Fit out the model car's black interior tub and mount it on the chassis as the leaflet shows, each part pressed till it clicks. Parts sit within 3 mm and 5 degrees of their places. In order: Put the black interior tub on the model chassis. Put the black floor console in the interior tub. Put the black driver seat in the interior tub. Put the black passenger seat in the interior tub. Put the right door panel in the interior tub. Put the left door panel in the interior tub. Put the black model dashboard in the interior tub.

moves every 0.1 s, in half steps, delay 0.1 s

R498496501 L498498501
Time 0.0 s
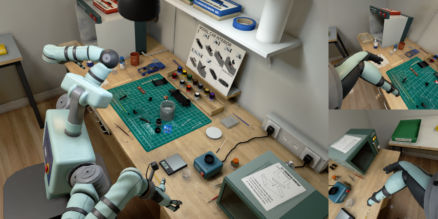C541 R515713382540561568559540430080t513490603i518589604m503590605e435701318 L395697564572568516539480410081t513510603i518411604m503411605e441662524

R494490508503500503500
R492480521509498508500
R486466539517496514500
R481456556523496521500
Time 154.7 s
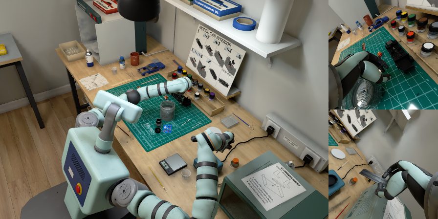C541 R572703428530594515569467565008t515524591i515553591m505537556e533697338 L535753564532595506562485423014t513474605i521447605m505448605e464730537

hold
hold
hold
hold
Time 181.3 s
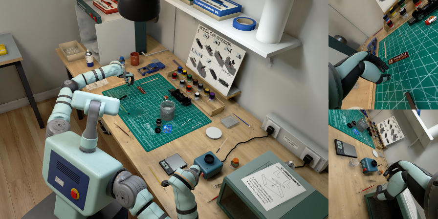C541 R540724402528596510536480591019t514517591i514562592m505537562e531750343 L452758607505600503447505415013t512473604i519448606m506448605e379720541

R500498477500506500500 B499500513
R500498473500506500500 B499501515
R499496469500506500500 B498501517
R499496467500508500500 B498500519
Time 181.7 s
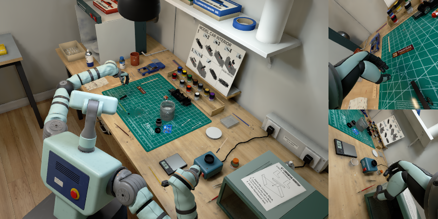C541 R541724402527596510537480591019t514517591i514562592m505537562e529751344 L443758608505600503451505413013t512473604i519448606m506448605e373720540

R500496465500508500500 B498500520
R502496462500508500500 B497500521
R502498462500510500500 B497501522
R499496461500510500500 B498501523
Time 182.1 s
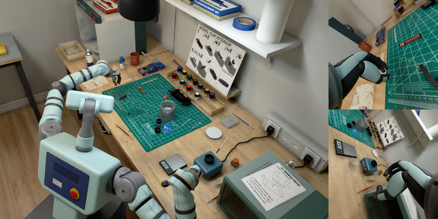C541 R541724402527596511536479591019t514517591i514562592m505537562e527752346 L430758609504600503456505410013t512473604i519448606m506448605e364720536

R499496461500510500500 B498500523
R501498460498510501500 B497500523
R503498460498510501500 B497501522
R499496461499508498500 B498501522
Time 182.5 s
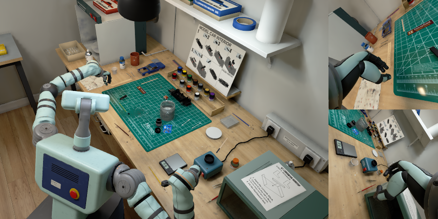C541 R541724402527596510537480591019t514517591i514562592m505537562e524753348 L414758609504600503463505407013t512473604i519448606m506448605e354720532

R498496463499508498500 B498500521
R501498466500508500500 B498500520
R503498468500508500500 B498500519
R501496468500508500500 B498500517
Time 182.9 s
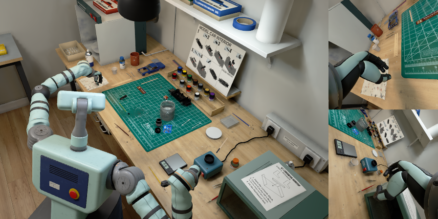C541 R540724402528596510537479591019t514517591i514562592m505537562e521754350 L400758608504600504469505405013t512473604i519448606m506448605e345720527

R500496473500506500500 B498500515
R500498477500504500500 B498501513
R499498482500504500500 B499501511
R498496486500504500500 B499500508
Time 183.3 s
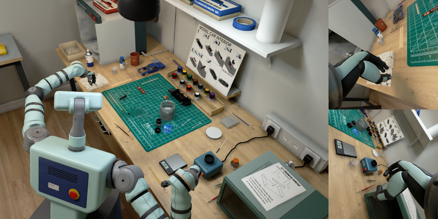C541 R540724402528596510537479591019t514517591i514562592m505537562e519754351 L390758607504600504473505404013t512473604i519448606m506448605e338720523

R499498490 B499500505
R502498493 B500500503
R499498498
R498498501 B500500502
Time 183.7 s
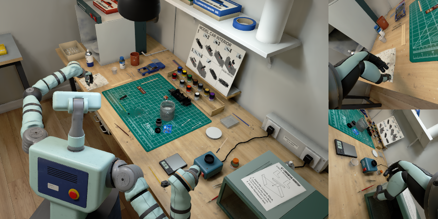C541 R540724402528596511536480591019t514517591i514562592m505537562e518754351 L387758606504600504474505404013t512473604i519448606m506448605e336720522

R498498492500502500500 B500500505
R497496482500504500500 B500499508
R497496476500504500500 B500499511
R497496474500506500500 B500499513
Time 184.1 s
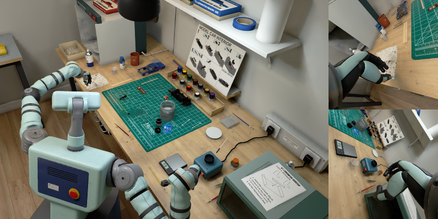C541 R540724402527596510537480591019t514517591i514562592m505537562e518754352 L384758606504600504476505403013t512473604i519448606m506448605e334720521

R496496470500506500500 B500499515
R496498466500508500500 B500499517
R498498463499508498500 B500499519
R497496459500508500500 B500498521
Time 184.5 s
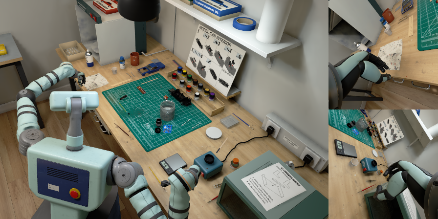C541 R540724402527596510537480591019t514517591i514562592m505537562e515754353 L374758604503600504481505402013t512473604i519448606m506448605e329720517

R496496457500508500500 B501498522
R496498457500510500500 B501498522
R496498457500510500500 B500499522
R496498456500510500500e457496473 B500499523
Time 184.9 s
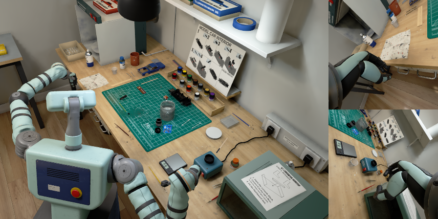C541 R541724402527596510537480591019t514517591i514562592m505537562e511754355 L361758602503600504487505401013t512473604i519448606m506448605e322720512

R494496456499510498500 B500498523
R494496458500508500500 B500498522
R499498461500508500500 B500499520
R498498463500508500500 B500499519
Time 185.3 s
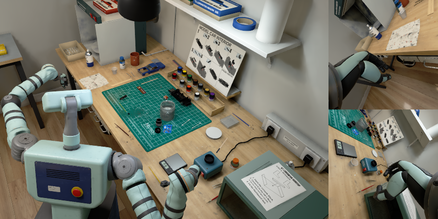C541 R540724402527596511537479591019t514517591i514562592m505537562e506754356 L348758598503600505494505400013t512473604i519448606m506448605e315720506

R496498466498508501500 B500499518
R497498470498506501500e472494483 B500499516
R499498473500506500500 B500499513
R500498477 B500499511
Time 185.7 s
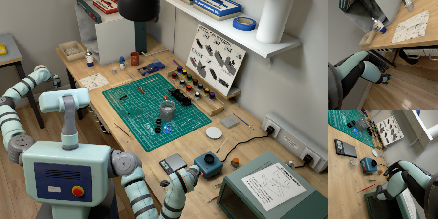C541 R540724402528596510537480591019t514517591i514562592m505537562e503753358 L338758595503600505499505400013t512473604i519448606m506448605e310720500

R499498484500504500500 B500499508
R499496490 B501500506
R498498494
R496498499 B500499502
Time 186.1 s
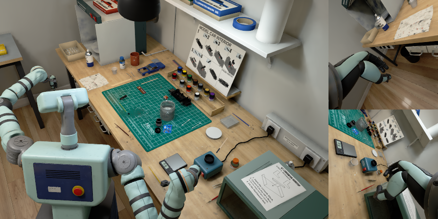C541 R540724402527596510537480591019t514517591i514562592m505537562e501753359 L334758593502600505502505400013t512473604i519448606m506448605e308720498

R491498492 B501496504
R490498478500502500500e471498486 B503494507
R486500473500504500500e454490478 B504491510
R478498469500506500500e445490476 B505489513
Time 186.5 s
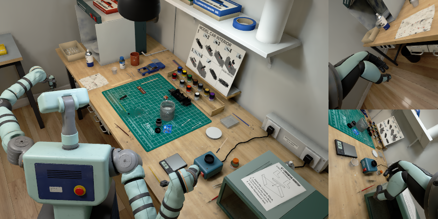C541 R540724402528596510536480591019t514517591i514562592m505537562e500753359 L333758592502600505503505400013t512473604i519448606m506448605e308720497

R476496461500506500500e436486475 B505488515
R476500461500506500500e431484476 B505488515
R477498465500506500500e434482480 B505489514
R481498470e441482484 B504490512
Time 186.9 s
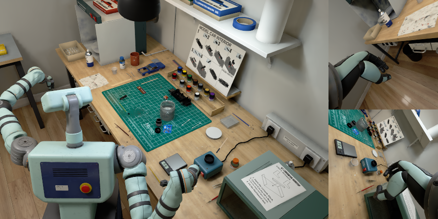C541 R540724402528596510537480591019t514517591i514562592m505537562e493750359 L329758591502600505508505400013t512473604i519448606m506448605e309720494

R485496477500502500500e455484488 B503492509
R494496485e471490492 B502496506
R498498492500502500500e489496497
hold
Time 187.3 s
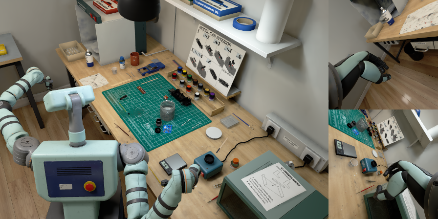C541 R541724403528596510536480591019t514517591i514562592m505537562e487747360 L327758590502600505510505401013t512473604i519448606m506448605e309720493

hold
hold
hold
R512498505500508500500t500502500i499499499
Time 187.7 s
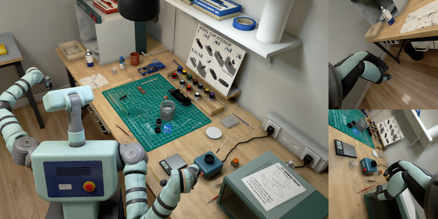C541 R540724402528596510536480591019t514517591i514562592m505537562e487747360 L327758590502600505510505401013t512473604i519448606m506448605e309720493

R523496514500516500500t500503500i500497499
R538494524501524502500t500502500
R551494531501532502500
R554494534502536499500t500503499i500497499m500500498e546486508
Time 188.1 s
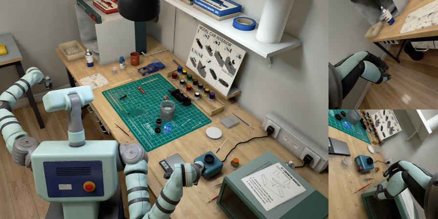C541 R546723407528596506549481585016t514519591i514559591m505537562e490745360 L327758590502600505510505401013t512473604i519448606m506448605e309720493

R556494536504536499500t500499500i500499500m500500501e548484509
R556494536504536499500t500501500i500498500m500500499e546478510
R556494536503538497500t500499500i500501501m500500501e545474510
R556494536505538496500e543472511
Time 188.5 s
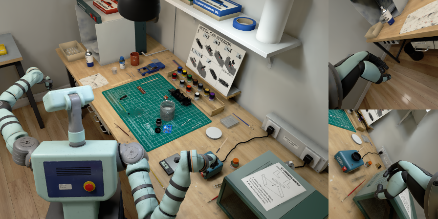C541 R558722415528596500570480568014t514520590i514557591m505537562e500741362 L327758590502600505510505401013t512473604i519448606m506448605e309720493

R556494536507536496500e543468513
R556496536509536495500e544468514
R556498534509536495500e553480524
R556498534511536495500e564496534
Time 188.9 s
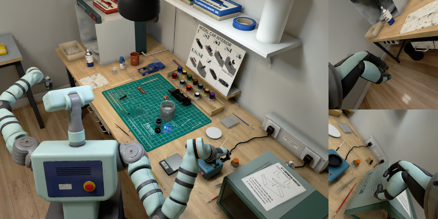C541 R571722423530595496586475545015t514520590i514558592m505537562e509734364 L327758590502600505510505401013t512473604i519448606m506448605e309720493

R554498536515536494500e569504543
R554498534515534494500e562502541
R555498532515534496500e561500547
R555496532515536496500e554490545
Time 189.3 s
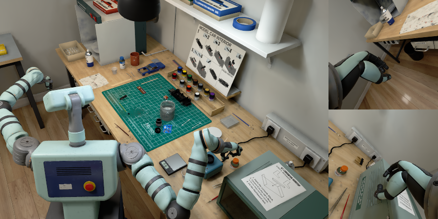C541 R583722431532595498593469519015t514520590i514558592m505537562e522733372 L327758590502600505510505401013t512473604i519448606m506448605e309720493

R554498534515534496500e551488546
R554498534515534496500e550492550
R553498533515534496500e545484549
R553504533515534496500e539482547
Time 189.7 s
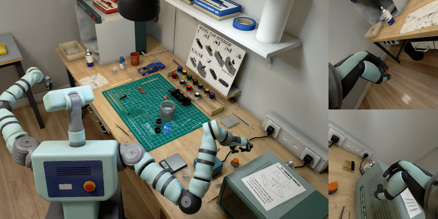C541 R595722439533594500594467490015t514520590i514558592m505537562e534731382 L327758590502600505510505401013t512473604i519448606m506448605e309720493

R553510533518534497500e541496557
R553522533518534499500e537502556
R553534533517534501500e531496551
R553546531518532503500
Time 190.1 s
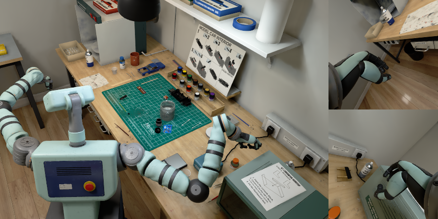C541 R607726447534594504588469463015t514520590i514558592m505537562e542730393 L327758590502600505510505401013t512473604i519448606m506448605e309720493

R551554531518532503500
R551562531518532505500
R551568531521532507500
R551572531521532507500
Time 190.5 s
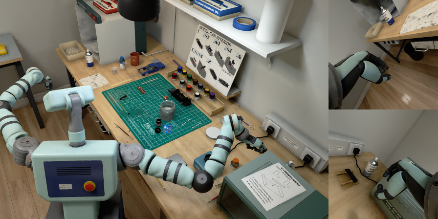C541 R618739454532595508577479439015t514520590i514558592m505537562e547729404 L327758590502600505510505401013t512473604i519448606m506448605e309720493

R551576531519532507500
R550578529517530510500
R545576527517528510500
R533556520514522506500
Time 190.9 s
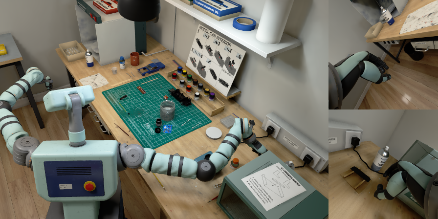C541 R629756462527595513561493421015t514520590i514558592m505537562e552730418 L327758590502600505510505401013t512473604i519448606m506448605e309720493

R520534511509514504500
R510516505505506503500
R504504501502502501500
hold
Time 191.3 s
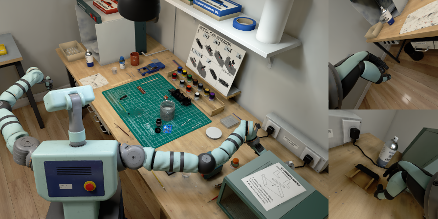C541 R634764465526595516554500416015t514520590i514558592m505537562e553731427 L327758590502600505510505401013t512473604i519448606m506448605e309720493

hold
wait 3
R512502505
R526508511500498500500
R532512516500496500500
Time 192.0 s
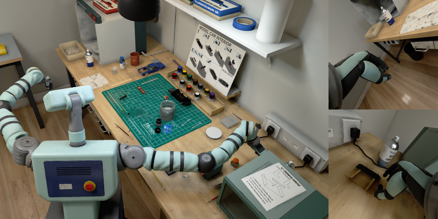C541 R635765465526595516553500415015t514520590i514558592m505537562e553731430 L327758590502600505510505401013t512473604i519448606m506448605e309720493

R531516514
R521518507501498498500
R506520500501498498500
R499518496
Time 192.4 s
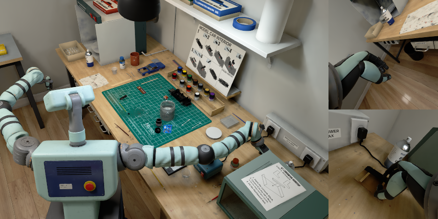C541 R641769468525595517555500417015t514520590i514558592m505537562e553731440 L327758590502600505510505401013t512473604i519448606m506448605e309720493

R498510499
R491504507
R487500512
R484498517
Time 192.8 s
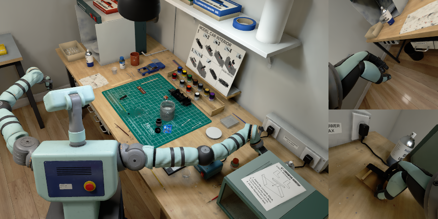C541 R641772469526595517556500417015t514520590i514558591m505537562e553733440 L327758590502600505510505401013t512473604i519448606m506448605e309720493

R484498517
R484498517
R487496514
R496488501
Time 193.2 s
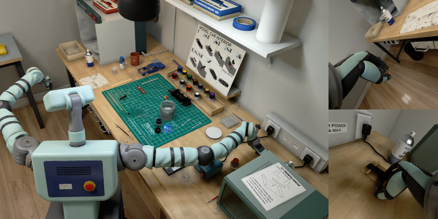C541 R638772473526595517555500417015t514520590i514558591m505537562e553733440 L327758590502600505510505401013t512473604i519448606m506448605e309720493

R504482486i499501500
R508484477
R509488474
R507492481i500499500
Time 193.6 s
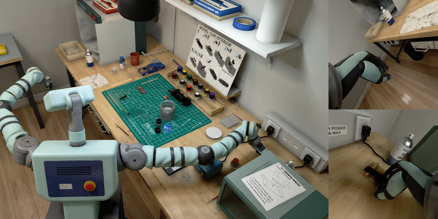C541 R639770472526595517556500417015t514520590i514559592m505537562e553732439 L327758590502600505510505401013t512473604i519448606m506448605e309720493

R503496489i500499500
hold
R497496497
hold
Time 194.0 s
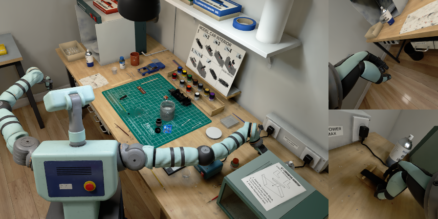C541 R641770469526595517556500417015t514520590i514559591m505537562e553732439 L327758590502600505510505401013t512473604i519448606m506448605e309720493

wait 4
R495494497
hold
hold
hold
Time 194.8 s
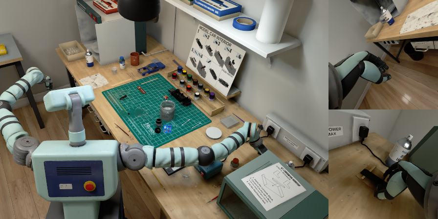C541 R640770469526595517556500417015t514520590i514559591m505537562e553732439 L327758590502600505510505401013t512473604i519448606m506448605e309720493

R498502494
R500508492
R500510494
R499510496
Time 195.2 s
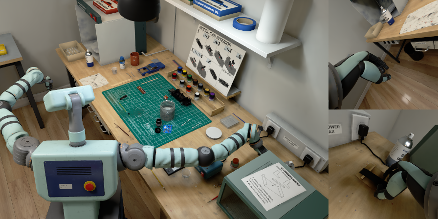C541 R641772469526595517555500417015t514520590i514559591m505537562e553732438 L327758590502600505510505401013t512473604i519448606m506448605e309720493

R497506497
hold
hold
Rt500502500i500497500
Rt501504500i501495500
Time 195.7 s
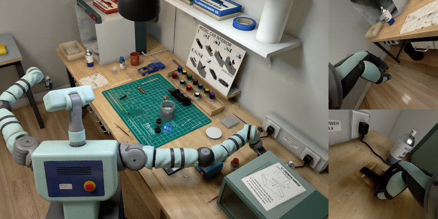C541 R641773468526595517556500417015t514520590i514558591m505537562e553733438 L327758590502600505510505401013t512473604i519448606m506448605e309720493

R498496499
Rt500504500i500495500
Ri500495500
Rt500498500i500499500
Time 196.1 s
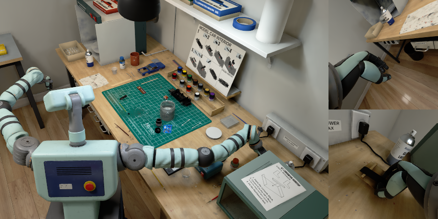C541 R641773469526595517556500417009t515524590i515554592m505537562e553733438 L327758590502600505510505401013t512473604i519448606m506448605e309720493

Rt500500499i501498498m500500499
Rt500502499i501497498m500500497
Rt500504499
R497488497m500500497
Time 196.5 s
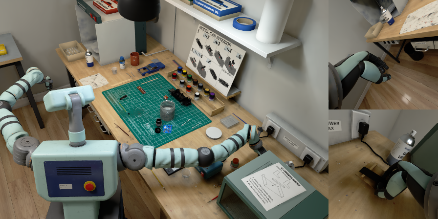C541 R641773469526595517556500417009t515523590i515552591m505537560e553733438 L327758590502600505510505401013t512473604i519448606m506448605e309720493

R497478497i500496499m500500497
R498464499t500504499
R498456499i501495498m500500497
R497460497t500503499i500496499
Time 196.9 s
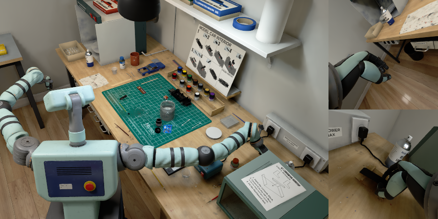C541 R641768469526595517556500417008t514524591i515553592m505537557e553731438 L327758590502600505510505401013t512473604i519448606m506448605e309720493

R497468497t500502499i500497499
R498482499m500500501
hold
R497496497
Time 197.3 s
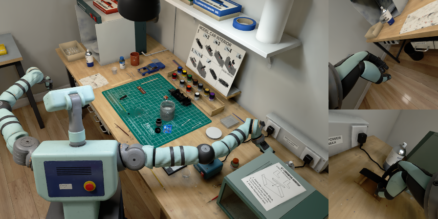C541 R641763469526595517556500417008t514524591i515552592m505537556e553729439 L327758590502600505510505401013t512473604i519448606m506448605e309720493

hold
hold
R495490510498494499500
R492484523496486495500
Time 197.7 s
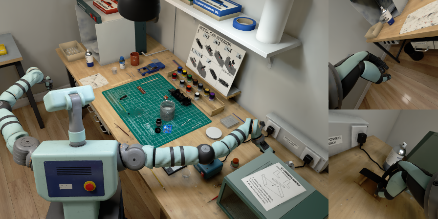C541 R641763469526595517556500417008t514524591i515552592m505537557e553729439 L327758590502600505510505401013t512473604i519448606m506448605e309720493

R488478539493478491500
R485472550490470488500
R483470557490466486500e500486494
R481470557490466488500t501503498
